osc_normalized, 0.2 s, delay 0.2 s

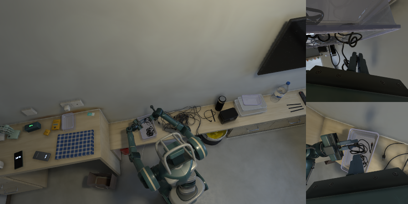R 574 -78 195, 34 35 -88, 25 -93 -27, 0. L 627 -42 124, 22 -93 -29, 92 10 38, 7. Base. Camera -240 236 1998, 46 -21 -86, -52 -85 -7

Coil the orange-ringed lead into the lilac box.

[-0.051, -0.046, 0.022, -0.039, -0.083, 0.087, 1.00, 0.000, 0.000, 0.000, 0.000, 0.000, 0.000, 0.99, 0.000, 0.000, 0.000]
